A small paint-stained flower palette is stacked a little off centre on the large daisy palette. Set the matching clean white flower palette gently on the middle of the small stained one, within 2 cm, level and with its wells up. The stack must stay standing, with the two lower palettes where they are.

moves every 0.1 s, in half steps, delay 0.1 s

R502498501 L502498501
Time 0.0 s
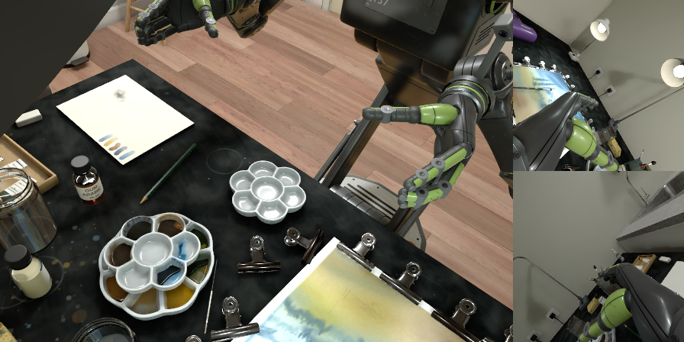C546 R471577410498505400400495502096t515488623i521606624m504606625r487607622l472604602e498624517 L544579342403505475475489596096t515512623i521394624m504394625r487393622l472396602e635630379

Lm500502500
Li498500500m500519499r500511501l500502501
Li496500500m500544485r500542494l502524507
Li495500500m502555462r502563467l506554496
Lm502540457r503550448l507561468
Li498500500m502517470l505538455
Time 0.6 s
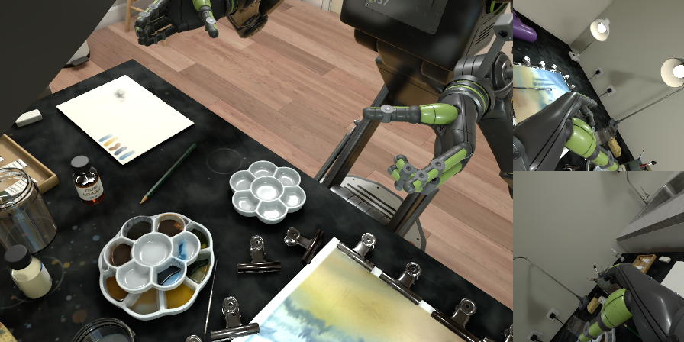C546 R471577410498505400400495502096t515488623i521606624m504606625r487607622l472604602e498624517 L544579342403505476475489596075t515512623i517395624m505448599r488450602l476438605e635630379

Lm501504487l501511465
Lm500501494l500500486
Lt500499500i500501500m500500495r500499495l500498494
L497500503500502497500t500488501i500511501
L491504511498504493500t500486501i500513501
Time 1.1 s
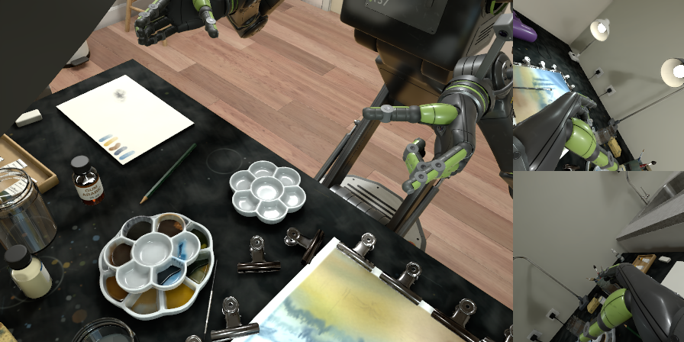C546 R471577410498505400400495502096t515488623i521606624m504606625r487607622l472604602e498624517 L544579342403506476476489596066t515509624i515399625m506456575r490460567l478461560e635630378

L481512520496506486500t500485501i500515501r500500499
L472518531495512481500t500487500i500514500
L461524541493516474500t500487500i500513500
L456530547491518470500t500498500i500502500e475488477
L456534550491518470500t500490500i500508500m500500499r500500499l500500499e469488477
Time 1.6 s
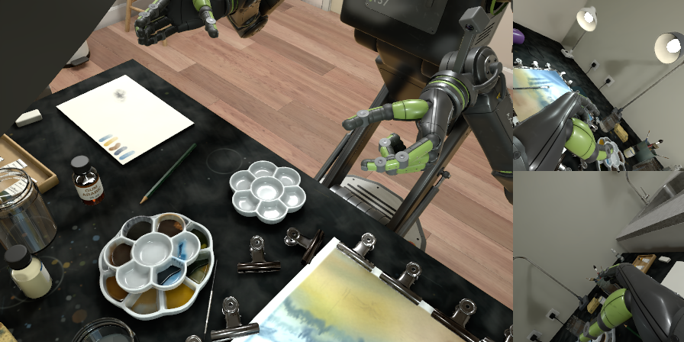C546 R470577410498505400400495502096t515488623i521606624m504606625r487607622l472604602e498624517 L535585351404524486485498599035t515488624i516419625m506456574r490460566l478461560e630628375

L458536551491518467500t500497500i500505500m500500501r500501500e466490482
L458538551491520467500m500500501r500501500e462490487
L459540549493520468500t500499500i500502500r500500501l501500500e461492488
L462544549493518468500t501488498i501513498m500500498r500499498l501500499e460494492
L464546550491518467500t499500500i500501500m500500499r500499500l500500501e458494494
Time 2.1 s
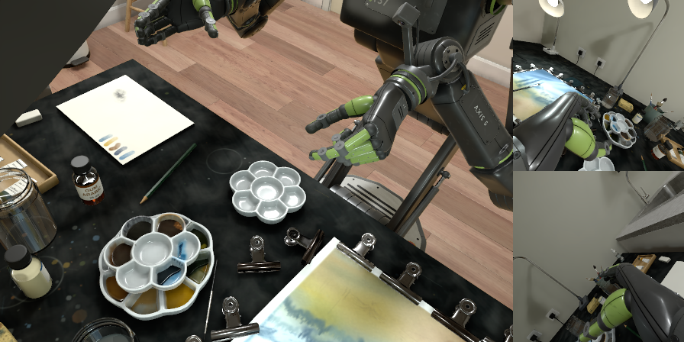C546 R470577410498505400400495502096t515488623i521606624m504606625r487607622l472604602e498624517 L524598365414552499503508600024t515482624i516428625m506456574r490460566l479460559e620626371

L466550550491520467500t499501500i499496500
L468554551491520467500t499504501i499493501m500500501r500500501
L471558551493520468500
L475562549493518468500
L480562546491518470500
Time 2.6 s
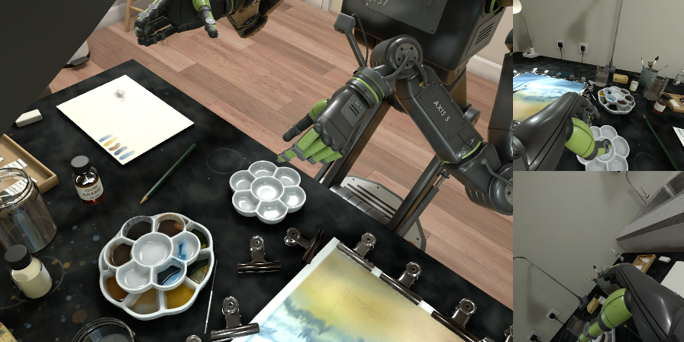C546 R470577410498505400400495502096t515488623i521606624m504606625r487607622l472604602e498624517 L516615379435576507524511596027t515482625i515424625m506457574r490460566l478461560e610626373

L486560543492516472500e478500505
L490550534494512479500e483498504
L495534522496508486500
L498518512499504492500
R503498500
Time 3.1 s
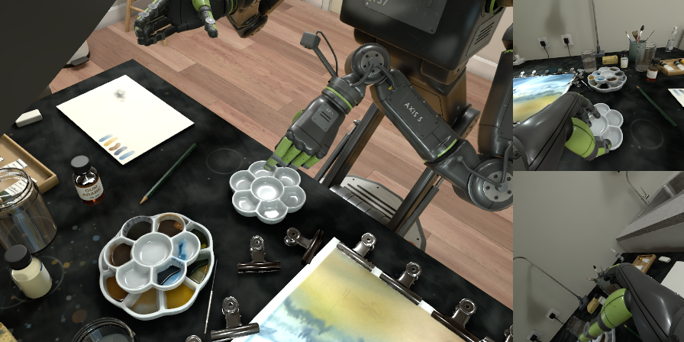C546 R470577410498505400400495502096t515488623i521606624m504606625r487607622l472604602e498624517 L513627387450586509535511593027t515482625i515424626m506457574r490460566l478461560e606626374

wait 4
L504496501
hold
L504496501
hold
L503498500
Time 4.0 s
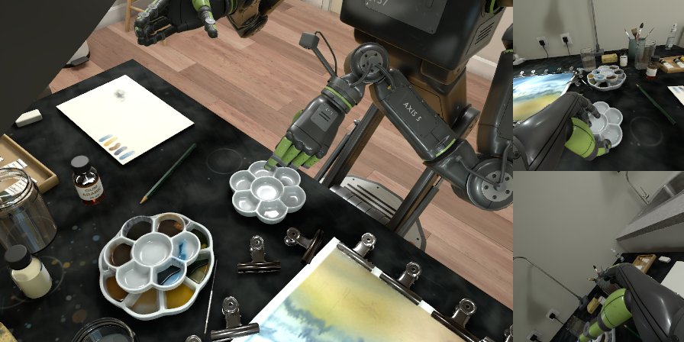C546 R470577410498505400400495502096t515488623i521606624m504606625r487607622l472604602e498624517 L514627387451586509535510593027t515482625i515424626m506457574r490460566l478461560e606626374

hold
L506504499
L508512499
L510526500
L508542499
L506546499
L504536498
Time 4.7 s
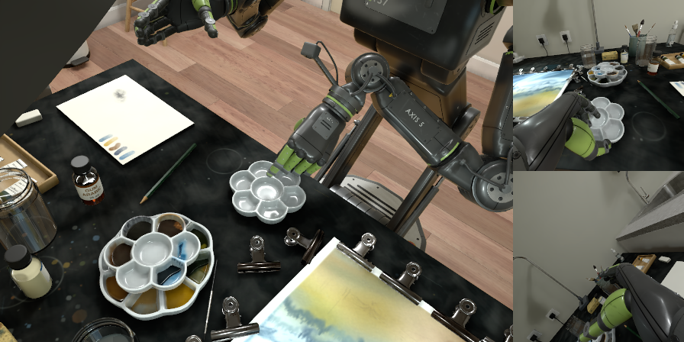C546 R470577410498505400400495502096t515488623i521606624m504606625r487607622l472604602e498624517 L515633387451587509536510593027t515482625i515424626m506457574r490460566l478461560e610627375

L503524500e513502500
L503516500e507500498
L502508501
hold
hold
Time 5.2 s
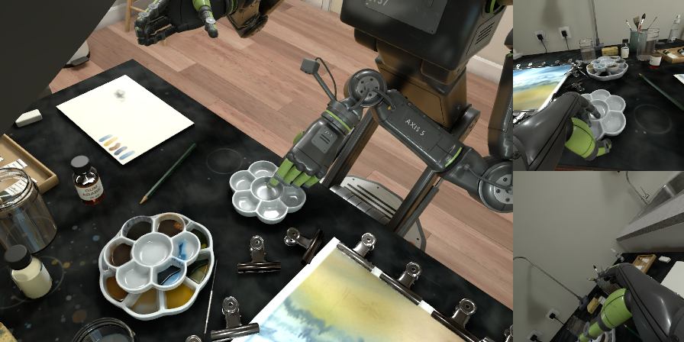C546 R470577410498505400400495502096t515488623i521606624m504606625r487607622l472604602e498624517 L515639387450586509536511593027t516482625i515424626m506457574r490460566l478461560e613629376

Lt499497500i500502500
L500498500t500493500i500505500
L501492498
L501490498t500495500i500506500
Lt500501500i500506500
L502496501i500506500
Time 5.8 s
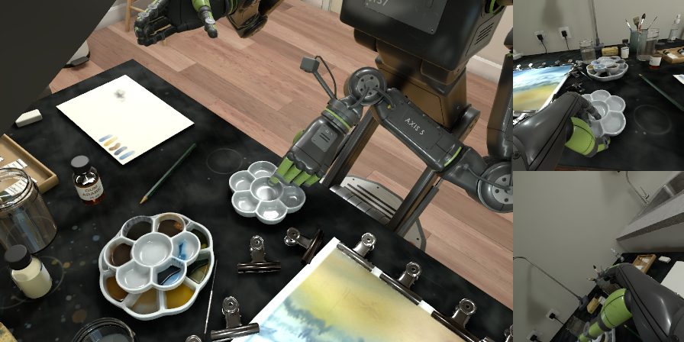C546 R470577410498505400400495502096t515488623i521606624m504606625r487607622l472604602e498624517 L515638387451587509536510593017t516476625i515430626m506457574r490460566l478461560e613628376

Li500506500
Li500506500
Lt500495499i500504499
Lt500488498i501509497m500500498r500500498l501500498
Lt500487497m500500497r500500497
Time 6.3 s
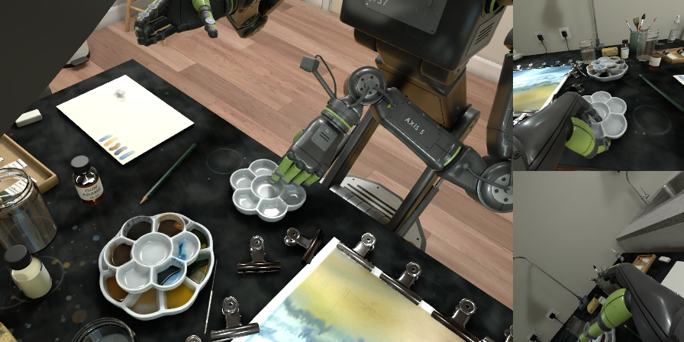C546 R470577410498505400400495502096t515488623i521606624m504606625r487607622l472604602e498624517 L515638387451587509536510593017t515478625i515435626m506457574r490460566l478461560e613628376

Li501509497m500500497l501500497
Lt501488498i501511497m500500497r500500497
Lm500500497r500500497l500500498
Lt502488498i502512497m500500497r500500497l500500498
Li502513496m500500497r500500497l500500498
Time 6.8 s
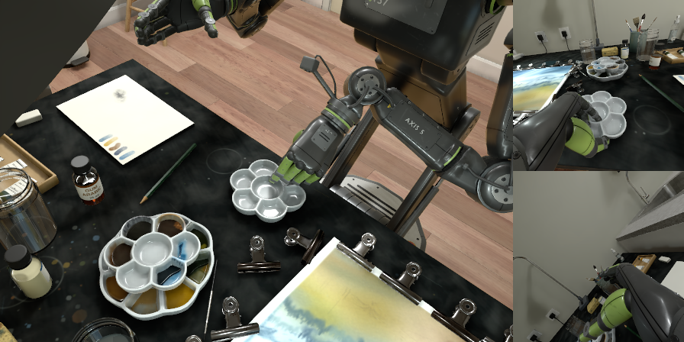C546 R470577410498505400400495502096t515488623i521606624m504606625r487607622l472604602e498624517 L515638387451587509536510593015t515475625i515435625m506456568r490460561l479460555e613628376

L503496500t502487497m500500497r500500497l500499498
L503492500m500500497l500499498
L501484498t501486496i502514496m500500497r500499498l500499498
L498472499m500500497l500499498
L492452494t501485496i503516495m500499498r499499498l500499498
L484436484t501484496i503518494r499499499e460478482
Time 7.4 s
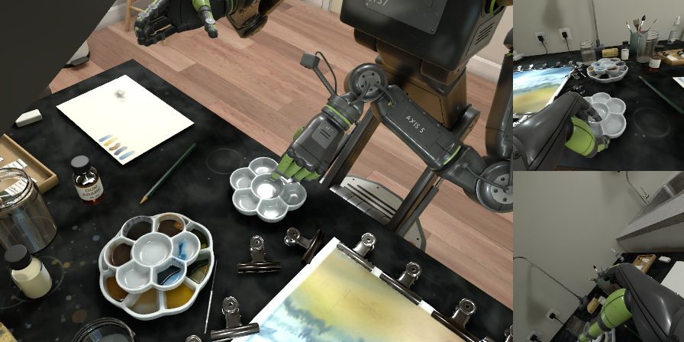C546 R470577410498505400400495502096t515488623i521606624m504606625r487607622l472604602e498624517 L515634386451587509535510593014t516475624i515435626m506456564r491459557l478459552e609627375

L470436470t501481495i503520493m500499499e454470477
L461448462t501479494i503522492r500498499e454470480
L464466468i504522492e466478488
L475480477499500502500e481486492
L490490490
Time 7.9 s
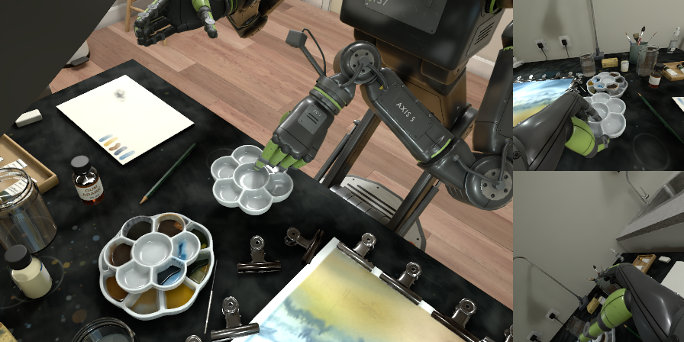C546 R470577410498505400400495502096t515488623i521606624m504606625r487607622l472604602e498624517 L507622379451587509536510593014t516474624i515435625m506455562r490457556l478458551e600621371

L500494497
hold
hold
L494498492
L483498483499500502500
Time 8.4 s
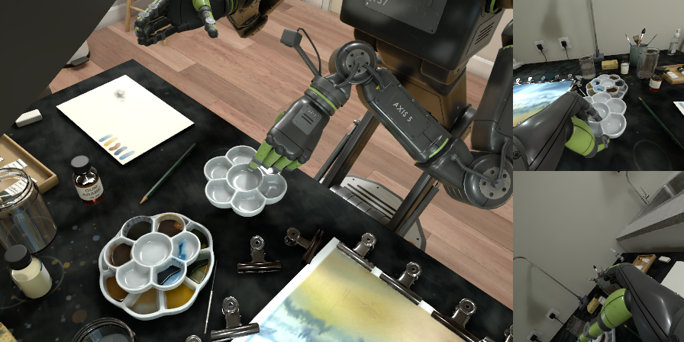C546 R470577410498505400400495502096t515488623i521606624m504606625r487607622l472604602e498624517 L505621378451586509535510593014t516474624i515435626m506455562r490457556l478458551e599620371

L469496472
L456496459496500502500
L441496446
L433496440496500502500e462470489
L429496436496500502500e459466490
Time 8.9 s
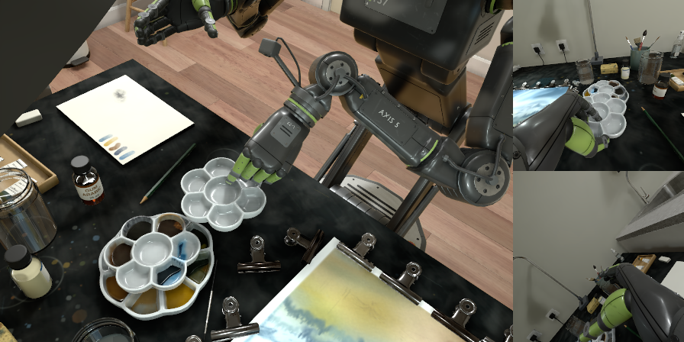C546 R470577410498505400400495502096t515488623i521606624m504606625r487607622l472604602e498624517 L492621367450586508536512593014t516474624i516435626m506455562r490457556l478458551e592616369

L430496434495502503500e457466493
L435498438e457466498
L441502443496500502500e458468504
L455508457e466476506
L470516473
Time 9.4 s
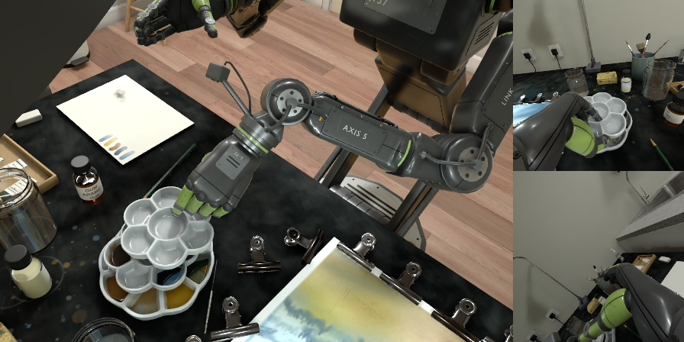C546 R470577410498505400400495502096t515488623i521606624m504606625r487607622l472604602e498624517 L475622351450586506536515592014t516474624i516435626m506455562r490457556l478458551e582608369

L487514487
L498510496
L503508500
L503508500
hold
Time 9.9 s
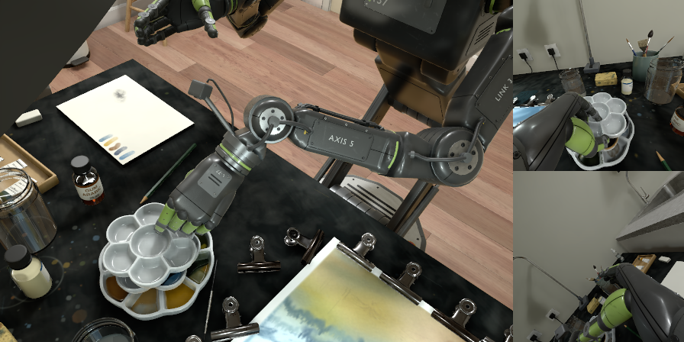C546 R470577410498505400400495502096t515488623i521606624m504606625r487607622l472604602e498624517 L471627348450586506536515592014t516474624i516435626m506455562r490457556l478458551e580607370

L503498500499500502500
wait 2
Lt500490498i501512497
L503496500t500501500i500501500
L503494500t500502500i500498500
Lt500504500i501496500
